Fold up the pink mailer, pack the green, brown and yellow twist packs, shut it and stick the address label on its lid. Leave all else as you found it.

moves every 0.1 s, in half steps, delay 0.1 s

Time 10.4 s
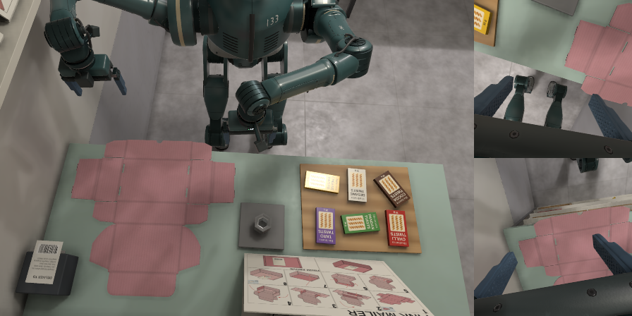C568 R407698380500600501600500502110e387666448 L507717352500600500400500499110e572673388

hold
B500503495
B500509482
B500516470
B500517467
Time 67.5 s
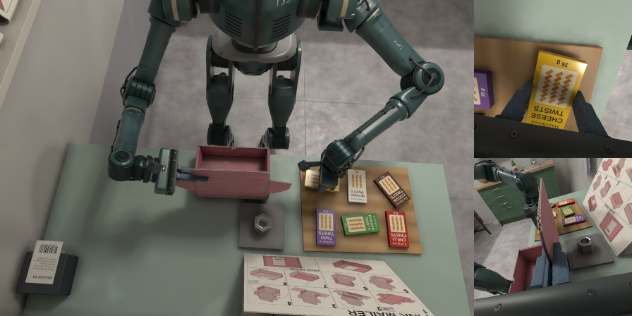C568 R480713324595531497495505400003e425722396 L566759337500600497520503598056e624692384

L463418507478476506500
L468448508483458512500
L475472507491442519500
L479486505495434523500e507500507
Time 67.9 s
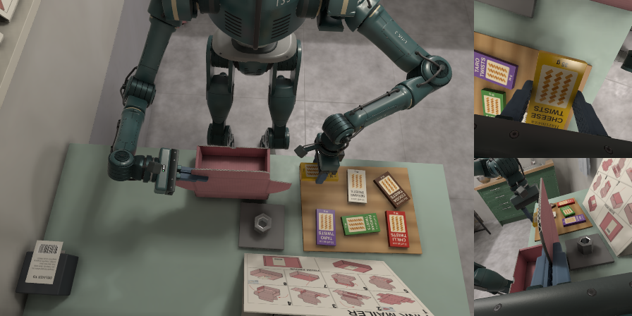C568 R479713324595531497495505400003e425722396 L560744338497598482496518598056e627688385

L479488505495432523500
L478490506495434523500
L476492508495434523500
L478492506497434521500
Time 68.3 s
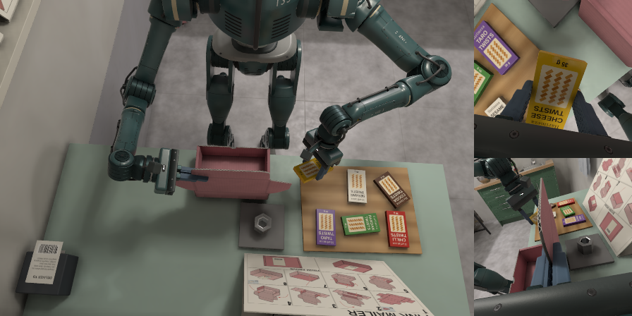C568 R480713324595531497495505400003e425722396 L555741339491596475448517584056e627689386

L475492507497434521500
L461492507498438520500
L441494508501446517500
L410496506505460515500
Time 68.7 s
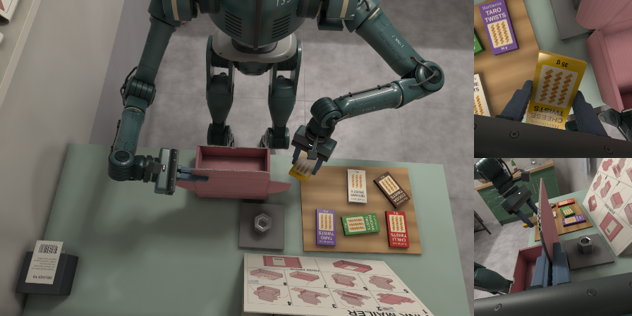C568 R480713324595531497495505400003e425722396 L548740340491594468414509550056e625693385

L386500506509472514500
L374502506512476511500e389524440
L371504506510476510500e384518449
L370502505509478511500e381516460
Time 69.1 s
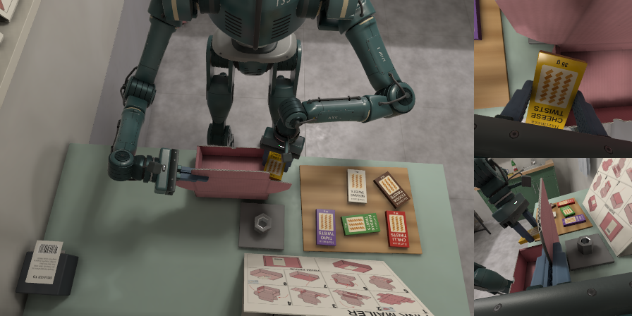C568 R480713324595531497495505400003e425722396 L524740341489596472405498530056e606699373

L370504505510478512500e383516473
L373508505510478512500
L380518506510478510500
L405552505517484499500
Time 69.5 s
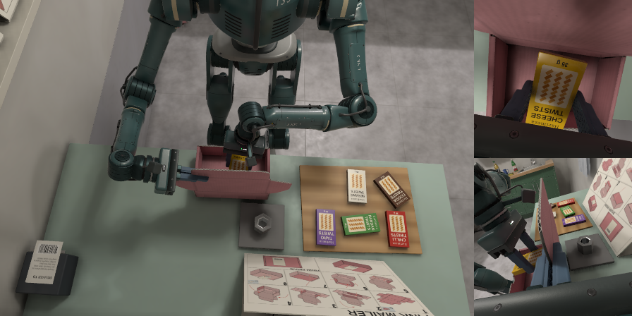C568 R480713324595531497495505400003e425722396 L497741342486596477402489514056e580702366

L436584504522492491500
L468596503524498486500
L487590502522500485500
L500574500518500487500
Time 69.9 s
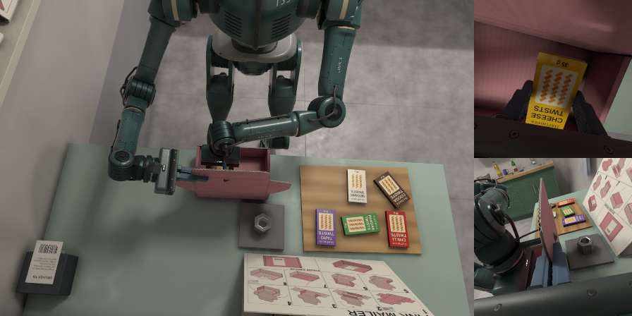C568 R480713324595531497495505400003e425722396 L485757343494600492400495506056e561706369

L503556500512500492511
L501530499506500497500
L500512500
hold
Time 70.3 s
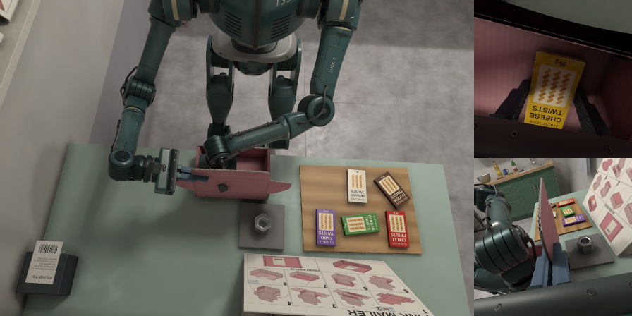C568 R480713324595531496495505400003e425722396 L484766343500600500400500506066e554709371

hold
hold
L506450497490500507500e533486485
L511396497479500516500e561474472
L537378496472500521500e591474473
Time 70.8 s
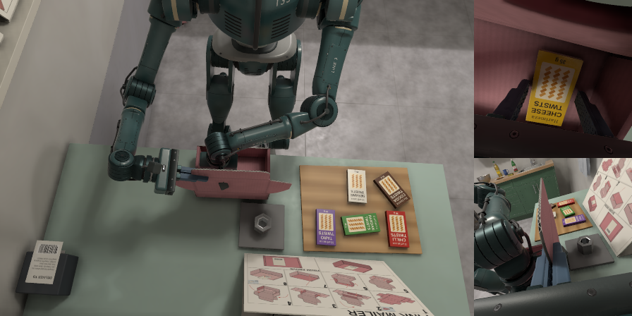C568 R480713324595531497495505400003e425722396 L485760343496600495400497506067e556708370

L569402493471500519500
L604440491476498511500
L627474493484498499500
L638492492490498493500
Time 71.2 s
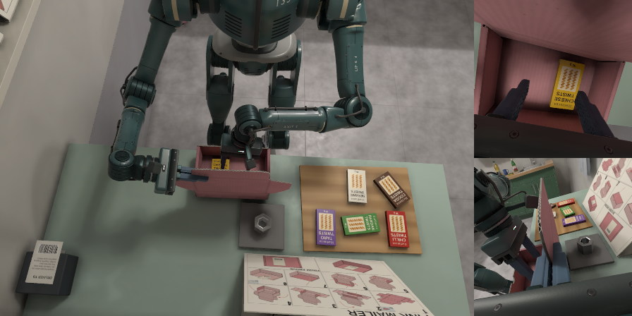C568 R480713324595531497495505400003e425722396 L501743342486596477401487507067e578704367

L641494489491500492508e626484529
L639494479491510492500e623474538
L635496470494522489500e615468544
L627500454498540485500e596462543
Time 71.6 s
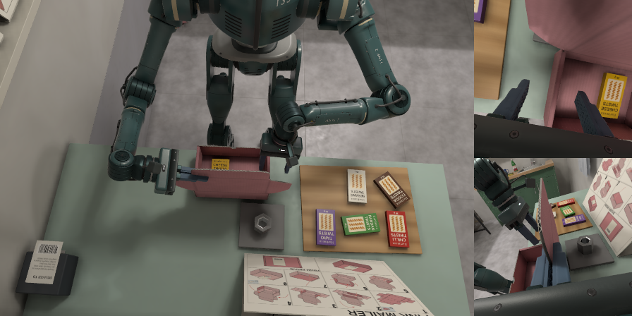C568 R480713324595531497495505400003e425722396 L530741339490595471401493512067e604701373

L621504440499558480500e578458537
L619504431501568479500
L619506431502570477500
L618504429502570477500
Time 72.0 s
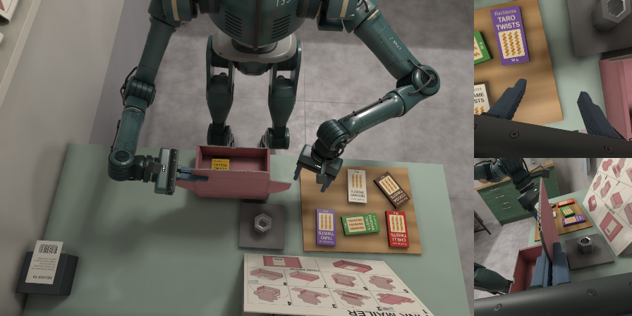C568 R480713324595531497495505400003e425722396 L556742326491597475415505552075e621693382

L615506429502572477500
L616506428501572479500
L618506429499572477500
L618506429501572476500
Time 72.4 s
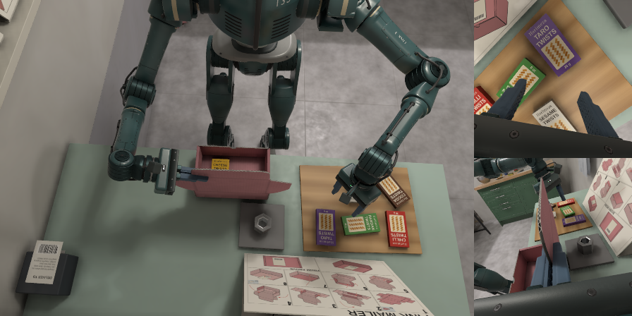C568 R480713324595531497495505400003e425722396 L581744312494598481453514587075e626689384

L609506435501566479500
L568504459499542486500
L525502485498518493500
hold
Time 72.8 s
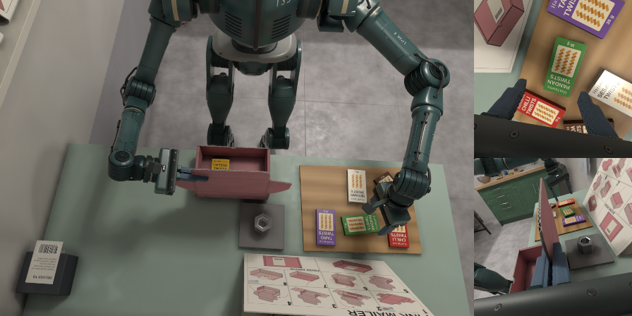C568 R480713324595531497495505400003e425722396 L599745301498599483490516598075e624687382

hold
hold
hold
L485534502514500499500
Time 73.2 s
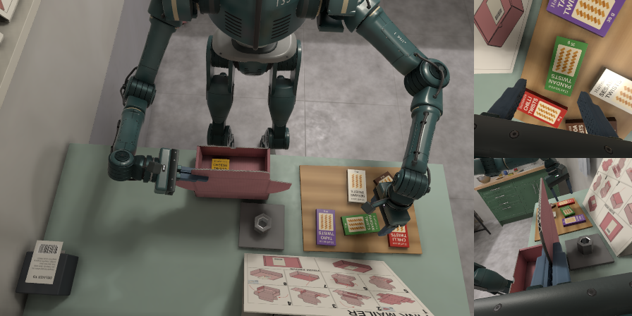C568 R480713324595531497495505400003e425722396 L599744301499599483491517598075e624687381

L470568505527500498500e445516462
L469582504527500498500
L480572504517500499500
L492562503508500500500
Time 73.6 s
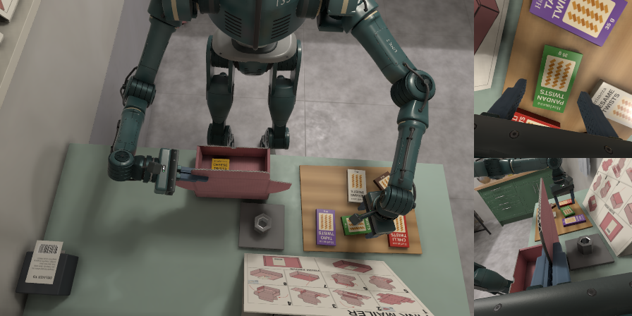C568 R480713324595531497495505400003e425722396 L594757302500600498491502600075e615690375

L497548500
L500528500
hold
hold
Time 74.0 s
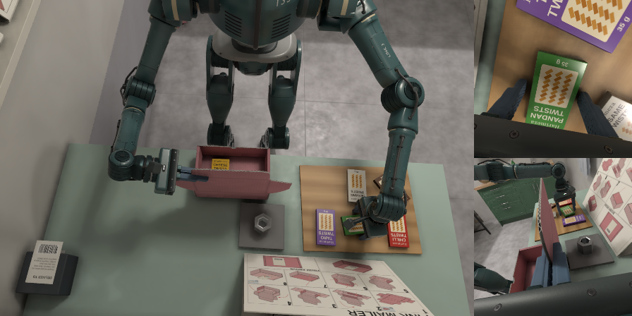C568 R480713324595531497495505400003e425722396 L593765302500600501491499600075e610694373

L500502500500500500460
L500502500499500499460
L501502499499500499460
L501502499499500501460
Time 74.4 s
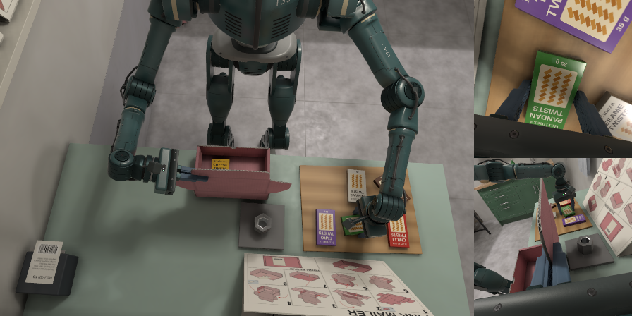C568 R480713324595531496495505400003e425722396 L593765302501600501491500600059e610694373

L501504499500500500490
L500504500500500500490
L500504500500500500490
L500504500500500500490
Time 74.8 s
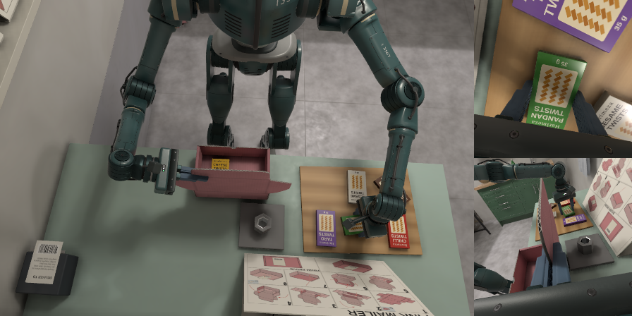C568 R480713324595531497495505400003e425722396 L593765302500600500491500600056e610694373

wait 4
L492448500490500502500
L479398505482498502500
L457384523476486505500e569458537
L434412545478470512500e559472539
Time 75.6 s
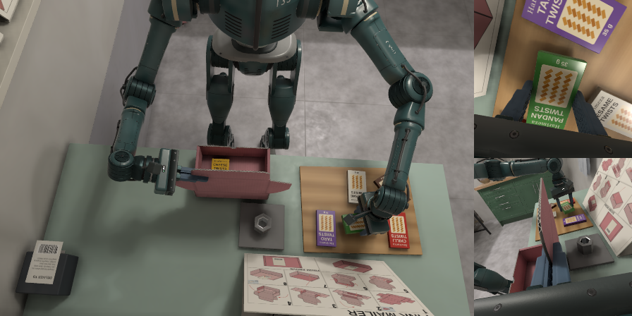C568 R480713324595531497495505400003e425722396 L591755302500600494491506599056e616691376

L420446568484450518500
L415472582490436523500
L411486590494430524500
L410488591494430524500
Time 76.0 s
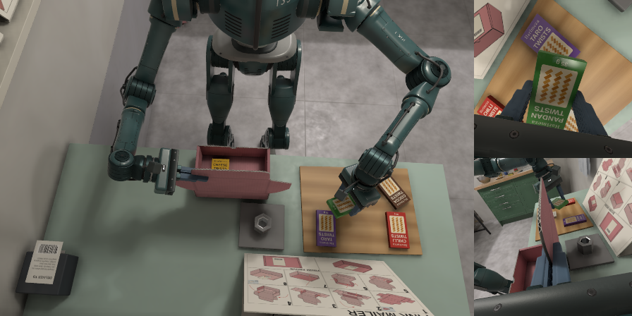C568 R480713324595531497495505400003e425722396 L576743315495598479458517589056e626688384

L408488590494430524500
L405490587495430526500
L395492572499438524500
L383496555505446521500e433532451
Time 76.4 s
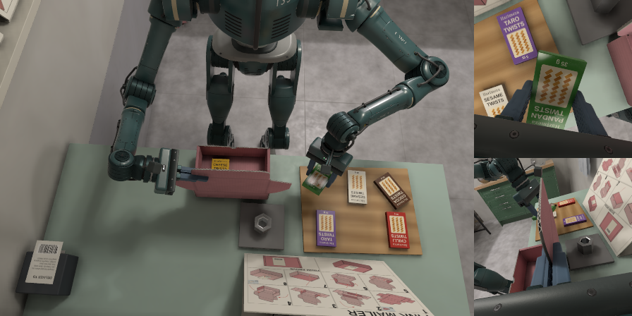C568 R480713324595531497495505400003e425722396 L557740333492595470418510556056e627692386

L372500532511456518500e407532438
L366502515515464516500e390532439
L364506508515468516500e382532448
L367514505516470515500e382528459
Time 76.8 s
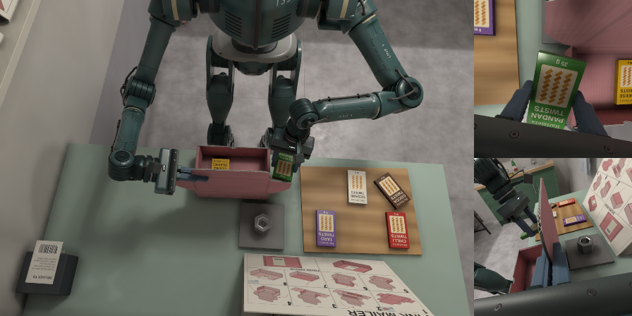C568 R480713324595531497495505400003e425722396 L531740341489596473403496525056e609699375

L391546503520478505500
L421580503524486495500
L458598504525494488500
L483596503524498486500
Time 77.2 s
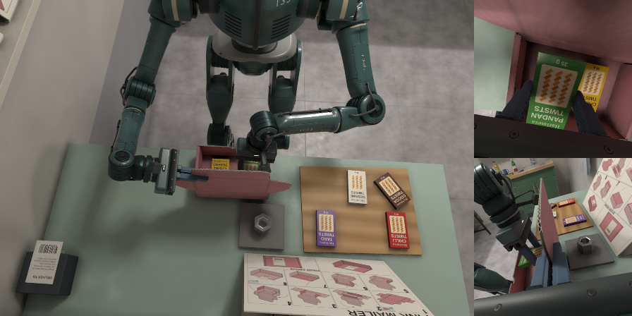C568 R480713324595531497495505400003e425722396 L507749341490598485401491507056e585705369

L499580501519500488500
L501560499514500491510
L501534499508500494500
hold
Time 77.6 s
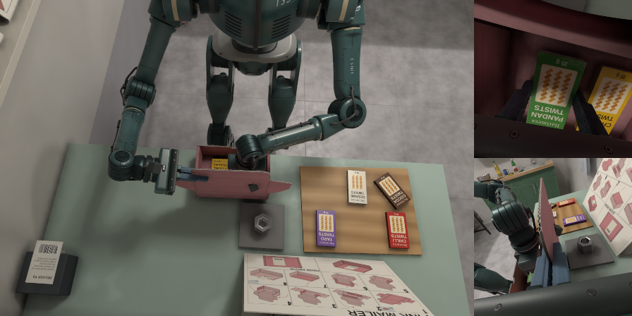C568 R480713324595531497495505400003e425722396 L505766342499600499400499506062e576710370

hold
L501504501
hold
hold
L503452500490500507500
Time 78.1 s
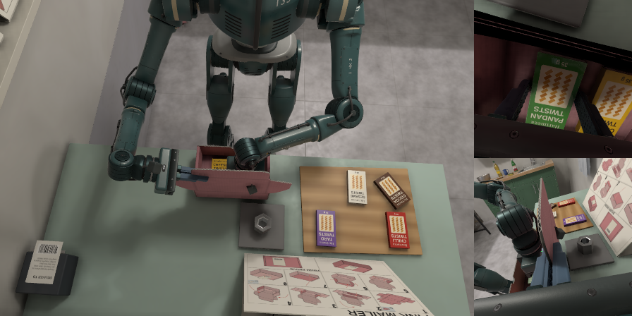C568 R480713324595531497495505400003e425722396 L505767342500600500400500506066e575710370

L507402498481500515500e549470488
L530380495471500519500
L554398495468500520500
L590434494472500510500
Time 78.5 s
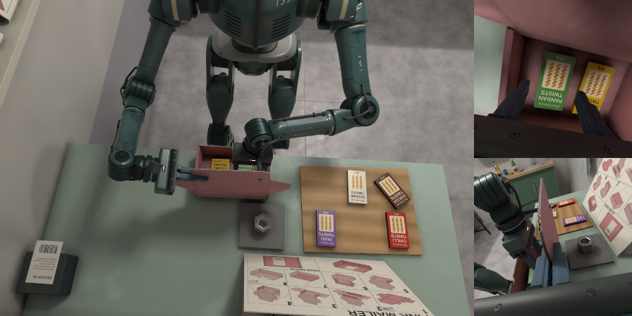C568 R479713324595531497495505400003e425722396 L509748341490598485401491506066e584706369

L616468493480498498508
L628490491487492493500
L631496488494488495500e608474548
L633500487500482497500
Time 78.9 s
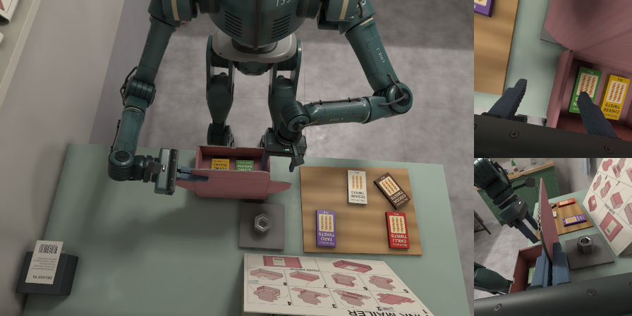C568 R479713324595531497495505400003e425722396 L533742340490595471400491504074e606702375

L630502487504478501500
L628504485506476503500
L628504483507476501500
L627506484509476503500
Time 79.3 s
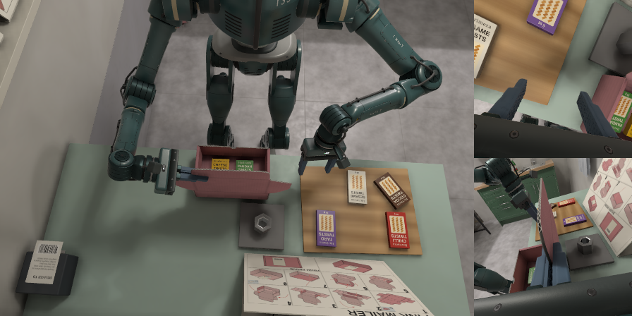C568 R479713324595531497495505400003e425722396 L560742337494596473401490488074e626697388

L627506484509476503500
L628506485507476501500
L627504484506476503500
L627504484506476503500
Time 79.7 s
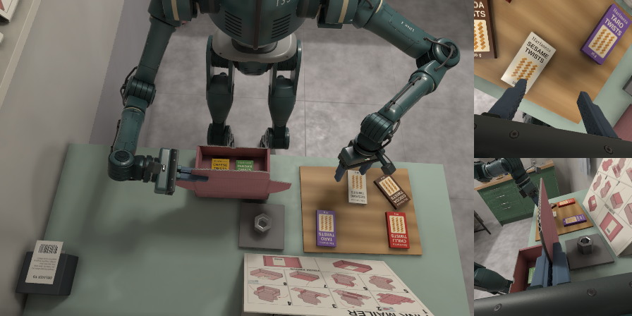C568 R479713324595531497495505400003e425722396 L587743334496597478405490471074e638690401

L627504484506476503500e524470539
L627504484507474501500e518474530
L620504486507476501500e511482518
L575504493504486501500e506490511
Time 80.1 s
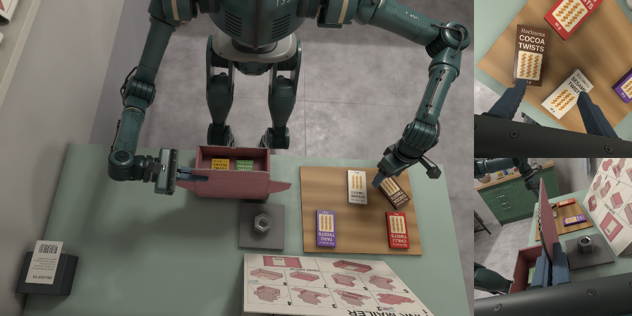C568 R479713324595531497495505400003e425722396 L614744331498598482412490453074e643684410

L527500498
hold
L499500499
L501506499501500499500
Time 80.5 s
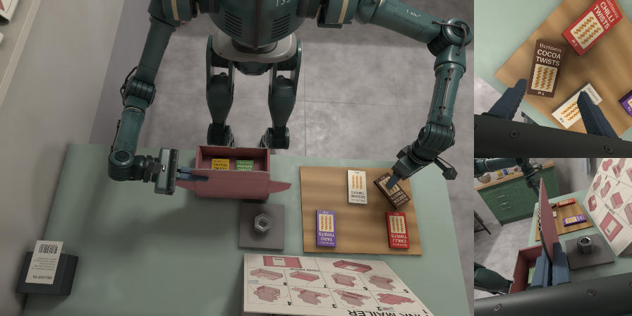C568 R480713324595531497495505400003e425722396 L620744331498599483414490450074e644683411

L508536494513502498500
L518566489524502498500
L518580489525502499500
L514574494518502498500
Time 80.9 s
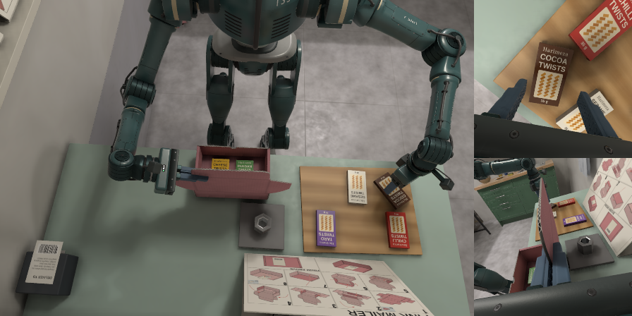C568 R480713324595531497495505400003e425722396 L623753329499600494414496450074e641687406

L506562497
L501548499
L500526500500500500500
hold
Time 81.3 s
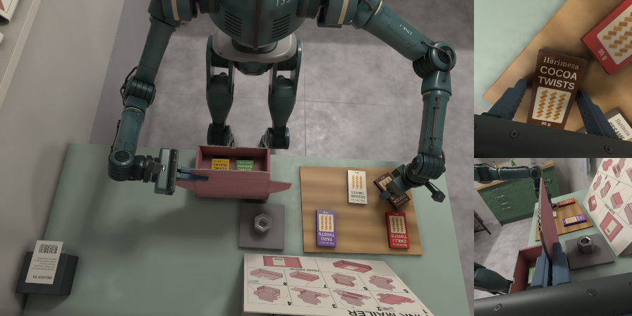C568 R480713324595531497495505400003e425722396 L624765329500600500413500450074e637693401

hold
L500502500500500500460
L500502500500500500460
L499502501499500501460
L497502500499500501460
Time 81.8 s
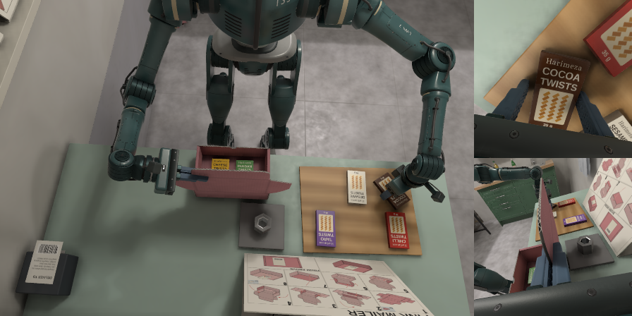C568 R480713324595531497495505400003e425722396 L624765329500600500413500450063e636693401

L497502500500500500490
L499502499500500500490
L499502499499500501490
L499502499499500501490
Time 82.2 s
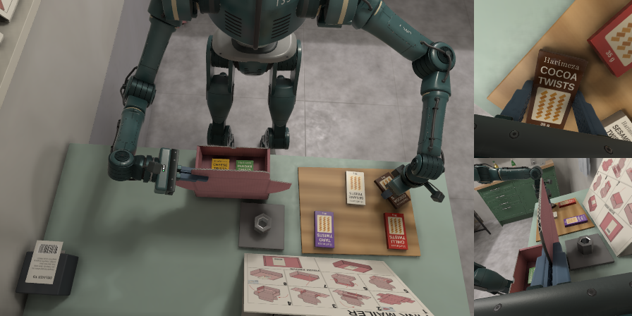C568 R480713324595531497495505400003e425722396 L624765329500600500413500451056e637693401

hold
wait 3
L492450500492500500500
L477402501485500502500
L452388507476504502500
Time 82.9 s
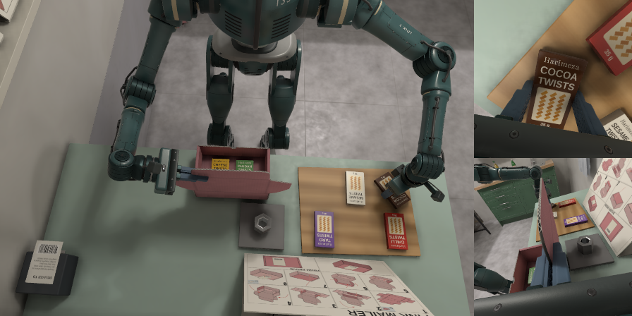C568 R480713324595531497495505400003e425722396 L623762329500600498413499451056e638692402

L423412513475510501500
L397448516480516501500e510478512
L380476520486520501500e497498492
L372488520489522500500
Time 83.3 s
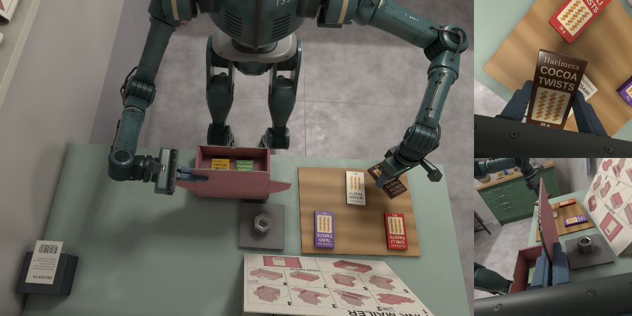C568 R480713324595531496495505400003e425722396 L608744331499598482410491457056e642685408

L372490523490522499500
L373490522490522499500
L372492523489522500500
L372492523489524500500
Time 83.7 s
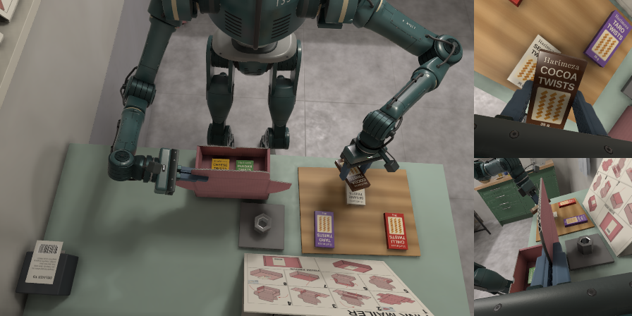C568 R480713324595531497495505400003e425722396 L582741335496597474404489473056e638690401

L373490522490524499500e445530438
L373492519493520499500e431530430
L370496516496518502500e421530429
L372500512501516501500
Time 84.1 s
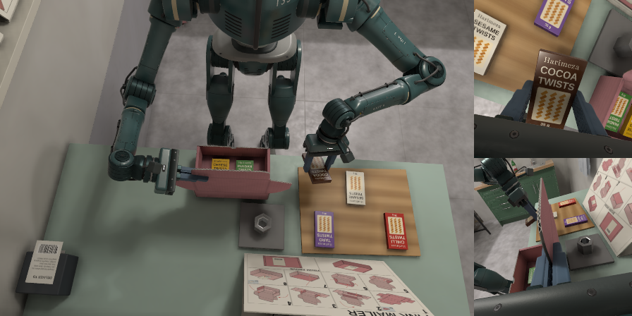C568 R480713324595531497495505400003e425722396 L555739339492595468401488490056e627696388

L370500508504514501500
L370502505507512501500
L371504506509510503500
L371504506509510503500
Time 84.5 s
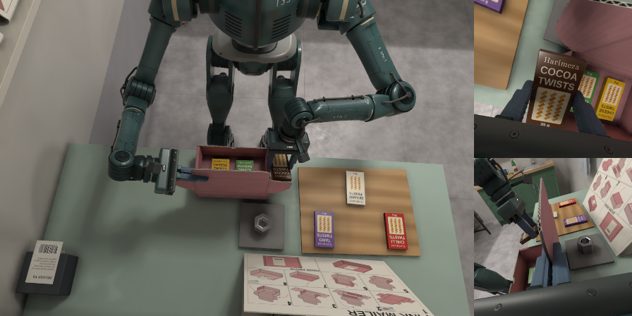C568 R480713324595531497495505400003e425722396 L527740341488595472401488500056e605702374

L374508506509510503500e387500469
L393536504514510497500
L415564503519506491500
L451584503524502486500
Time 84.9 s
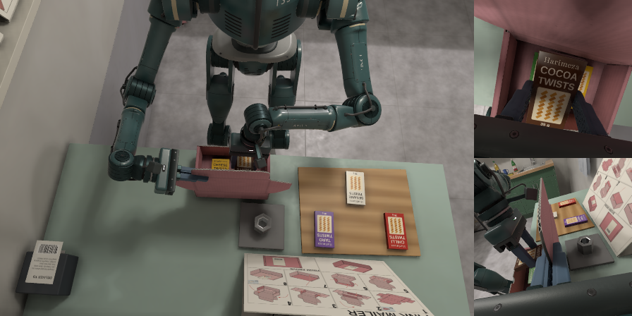C568 R480713324595531496495505400003e425722396 L502743342487597480401488506056e581703367

L482586502523502484500
L499574501521500487500
L501558501514500491510
L500532500507500496500
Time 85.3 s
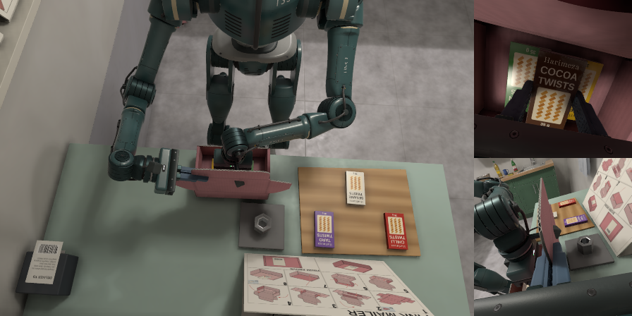C568 R480713324595531497495505400003e425722396 L495760342498600497400498506056e567707368

L501510499
hold
hold
hold
L507458498492500509500
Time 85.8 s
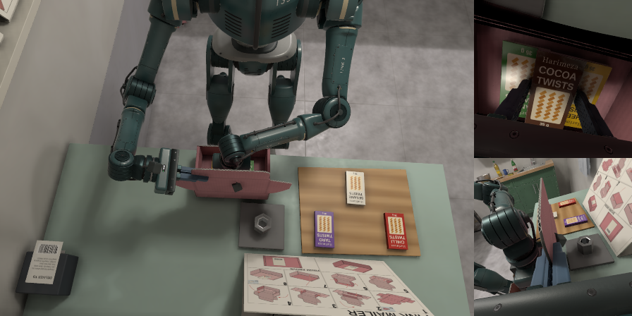C568 R480713324595531497495505400003e425722396 L495763343500600500400500506065e565708369

L513414498482498519500
L524398498473494532500e595486492
L540412499476488540479e613496507
L564434496502474542500e618508523
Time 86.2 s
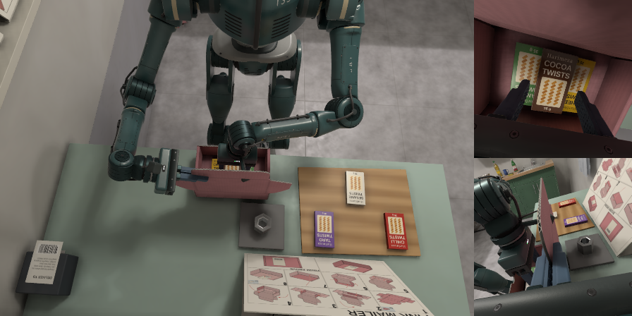C568 R480713324595531497495505400003e425722396 L497749342487599489401488505066e576706368

L582452494530462539500
L592464495545458537500
L592466495549456538500
L592468492549456538500
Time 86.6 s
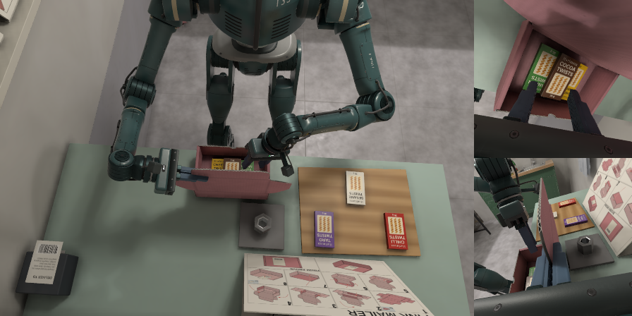C568 R479713324595531497495505400003e425722396 L513738342462592495410462478045e599708375

L590470488548458536500
L577474482548460536500
L561476472551462536500
L545480466554464539500
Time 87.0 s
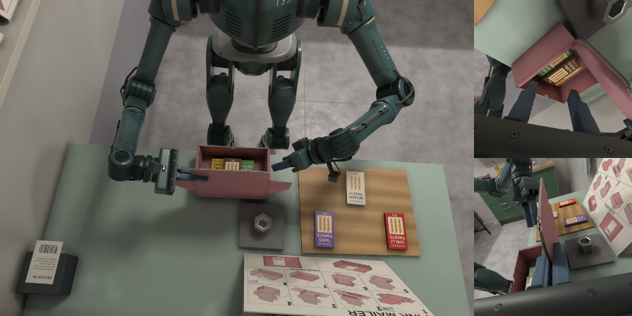C568 R480713324595531497495505400003e425722396 L531731340437577509436455438045e615710386

L537484463554466539500
L531486461554466539500
L527486457552466538500
L521488443549468535500
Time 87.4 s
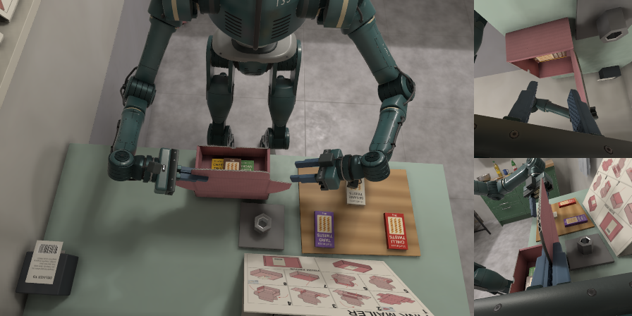C568 R479713324595531497495505400003e425722396 L539727332415551515467472410045e617714390

L512488429544472532500
L491492413536478526500
L467496406526482519500
L437498439515490511500
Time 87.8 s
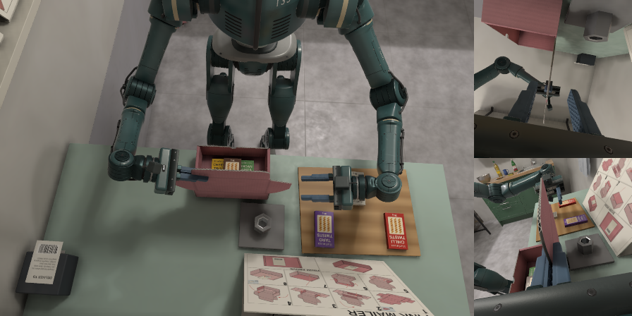C568 R480713324595531497495505400003e425722396 L542725317404525509490499400045e610716386

L426500483
L450500527e506516517
L479498557
L483498569
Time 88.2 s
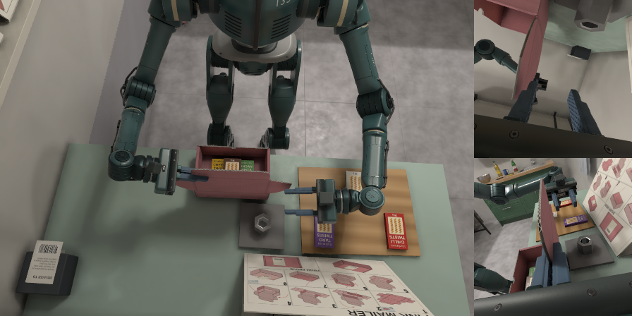C568 R480713324595531497495505400003e425722396 L530725312402520506494505400045e601716381

L464498562
L442498550
L430498534500500500497
L432500508
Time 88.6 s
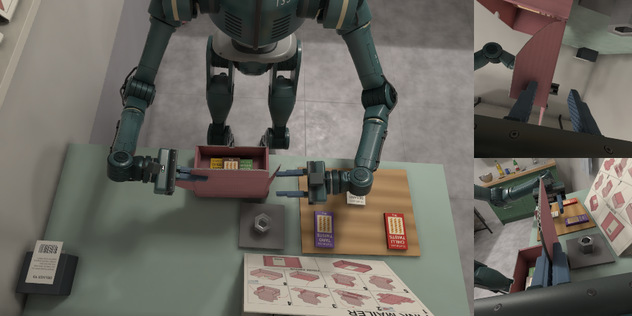C568 R479713324595531498496505400003e425722396 L523724324402520506495505400044e607721389

L440500488500502500487
L457502482
L475502482499500499483
L488502492
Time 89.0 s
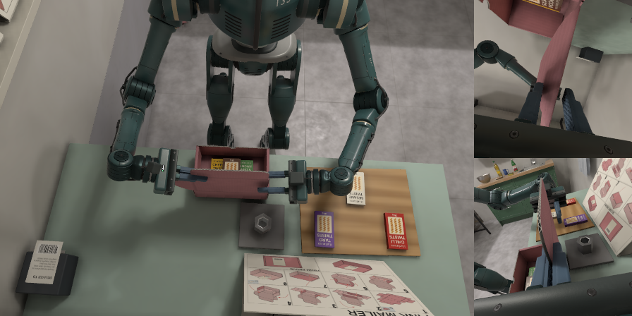C568 R479713324595531496495505400003e424722396 L512724323402520507494505400029e600722386

L496500502500498500480
hold
hold
hold
